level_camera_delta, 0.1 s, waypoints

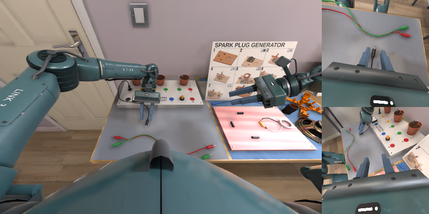R 278 284 297, -80 56 22, 26 -1 97, 36. L -68 405 290, -10 74 -67, -99 0 15, 30. Base. Head 0 49. Camera 441, 0 75 66, 100 0 0

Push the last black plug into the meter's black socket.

R499500500500499500500 L501505500500498500494 B500500500 E500499
